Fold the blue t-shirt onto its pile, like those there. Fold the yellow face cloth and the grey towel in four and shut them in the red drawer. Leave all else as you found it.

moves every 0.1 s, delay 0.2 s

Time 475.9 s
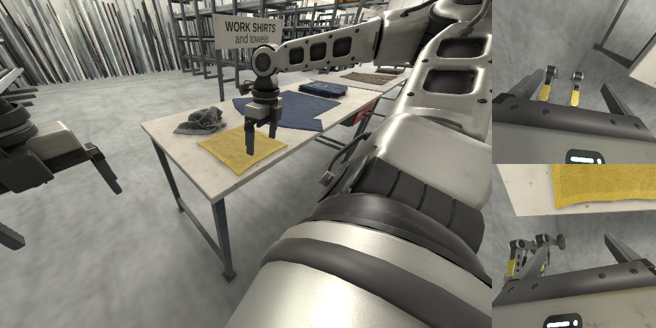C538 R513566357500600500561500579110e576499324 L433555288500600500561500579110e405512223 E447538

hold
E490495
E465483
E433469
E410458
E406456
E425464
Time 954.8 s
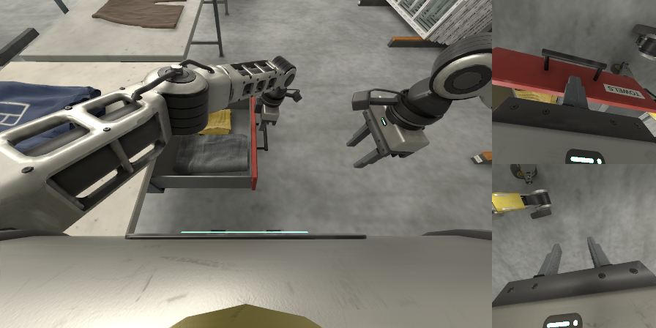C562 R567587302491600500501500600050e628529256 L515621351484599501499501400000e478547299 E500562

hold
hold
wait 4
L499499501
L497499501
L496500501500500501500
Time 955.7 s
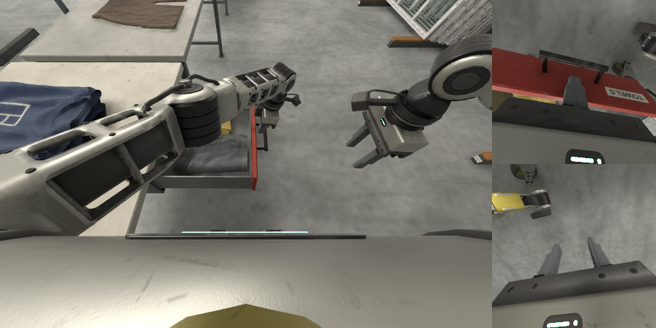C562 R567587302491600500501500600050e628529256 L515623350483598500500500400000e479549298 E500562

L495500501
L495500500
L494500501500500501500
L493500501500500502500
L489500501500499503500
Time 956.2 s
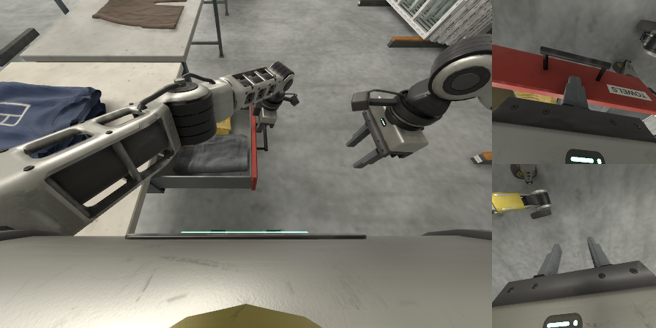C562 R567587302491600500501500600050e628529256 L513623351482598500499500400000e476549299 E500562

L485500501499499504500
L481500501
L479500501500499505500
L477500501500499506500
L476500501
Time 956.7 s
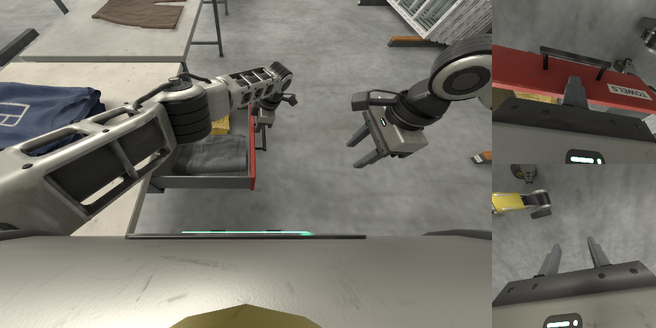C562 R567587302491600500501500600050e628529256 L510623351480598500499500400000e472550300 E500562

L475500501500499505500
L474500501500499506500
L474500501500499506500
L473500501499499506500
L472500501499499506500
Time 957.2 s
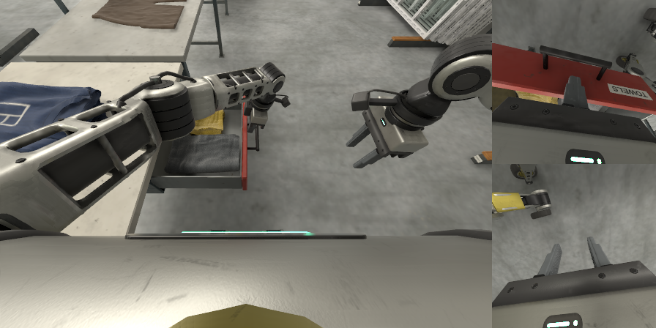C562 R567587302491600500501500600050e628529256 L503623351476597501499500400000e464551303 E500562

L472500501500499506500
L472500501
L472500501500499505500
L472500501500499506500e486497504
L473500501500499506500
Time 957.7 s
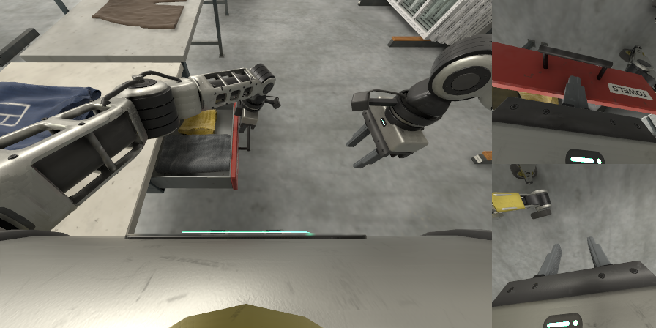C562 R567587302491600500501500600050e628529256 L494623351472596501498500400000e456552304 E500562

L472500501499498506500
L472500501499498506500
L472500501500499506500
L473500501500499506500
L473500501
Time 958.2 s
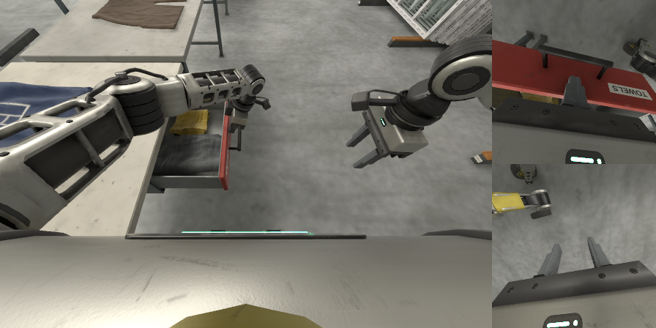C562 R567587302491600500501500600050e628529256 L485623351468595500499500400000e450551305 E500562

L474500501500499505500
L474500501500499505500
L474500501500499506500
L473501501
L472501501500499505500
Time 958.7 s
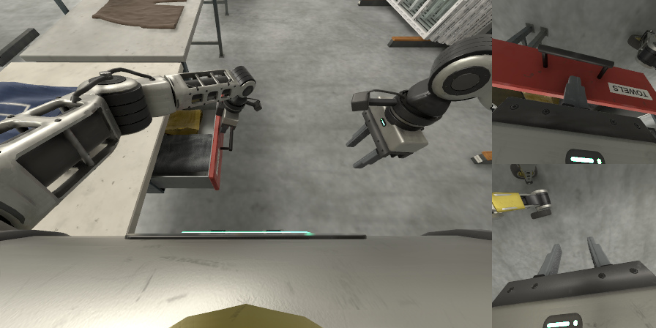C562 R567587302491600500501500600050e628529256 L477623351464593500499500400000e444551305 E500562

L472501501500499505500
L472501501500499505500
L472501501500499505500
L472501501500499505500
L472501501500499505500
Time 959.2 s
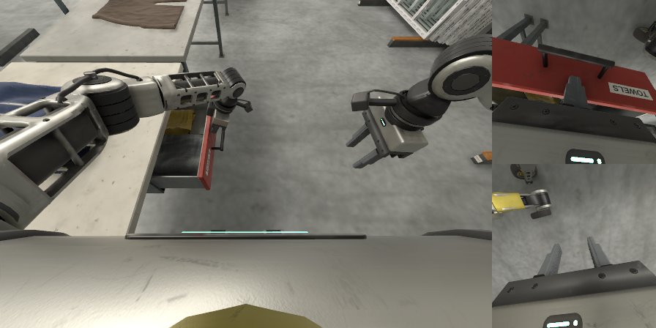C562 R567587302491600500501500600050e628529256 L468623351461592501499500400000e437551305 E500562

L472501501500499505500
L472501501500499505500
L472501501500499505500e490496501
L473501501500499505500
L473501501500498505500
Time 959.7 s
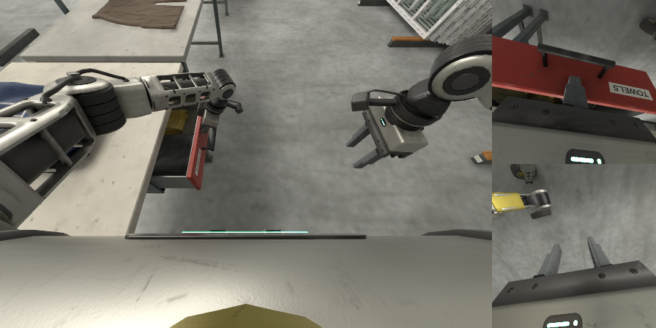C562 R567587302491600500501500600050e628529256 L458623351457590501498500400000e432550305 E500562

L474501501500499505500
L474501501500499505500
L475501501
L475501501500499505500
L476500501
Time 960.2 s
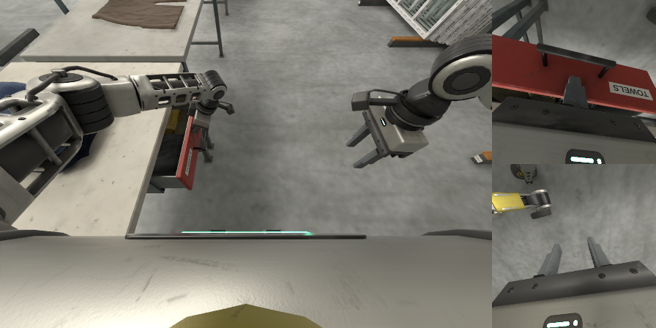C562 R567587302491600500501500600050e628529256 L451623351454589500499500400000e427549304 E500562

L477500501500499505500
L478500501500499505500
L479500501
L479500501
L480500501
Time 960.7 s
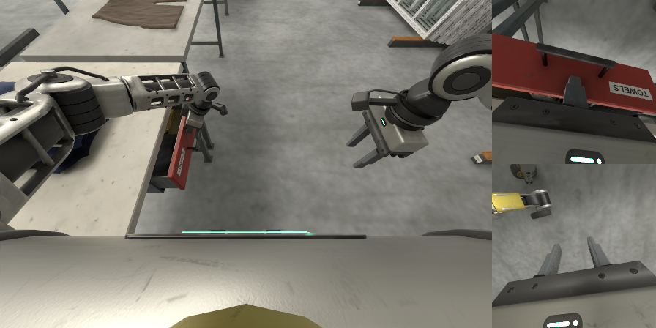C562 R567587302491600500501500600050e628529256 L445624351451587500499500400000e424549303 E500562

L480500501500499504500
L481500501
L481500501
L482500501
L482500501
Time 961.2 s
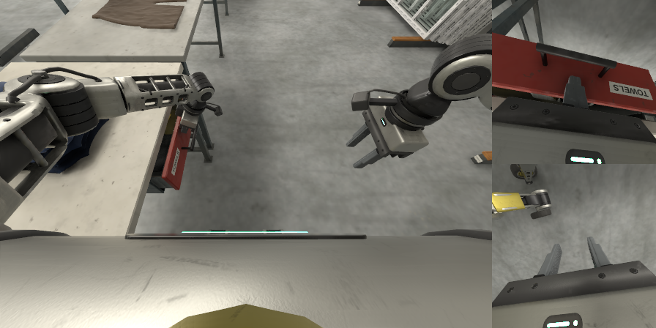C562 R567587302491600500501500600050e628529256 L440624351450586500499499400000e422548302 E500562

L482500501
L483500501
L486500501500499504500
hold
R500500500
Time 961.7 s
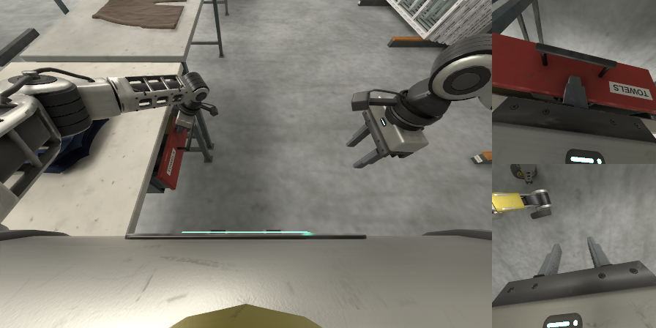C562 R567587302491600500501500600050e628529256 L437624351449586500499499400000e420548302 E500562

hold
L489500501
L488500501
L487500501
L486500501
L485500501
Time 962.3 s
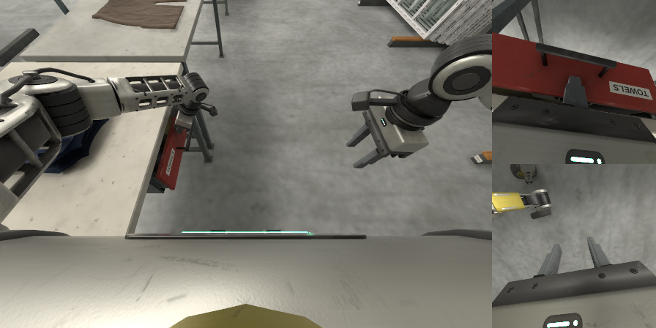C562 R567587302491600500501500600050e628529256 L436624351449586500499499400000e420548302 E500562

L485500501
L486500501
L486500501
L486500501
L485500501
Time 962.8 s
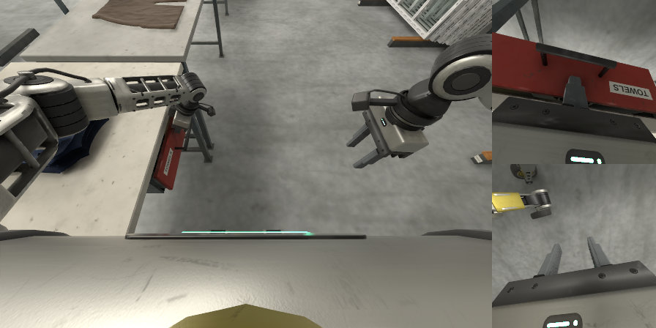C562 R567587302491600500501500600050e628529256 L434624351449586500499499400000e419548301 E500562

L486500501
L486500501
L486500501
L485500501
L486500501
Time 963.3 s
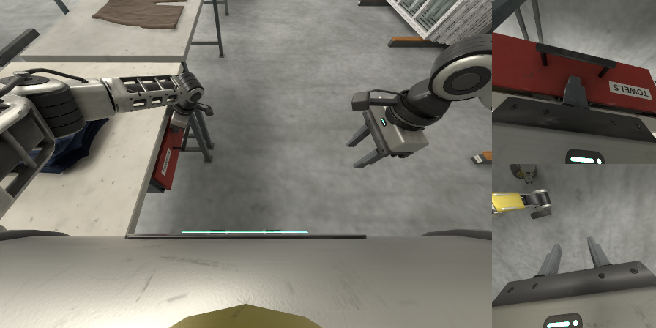C562 R567587302491600500501500600050e628529256 L432624351449586500499499400000e417548301 E500562

L486500501
L486500501
L485499501
L485499501
L485499501
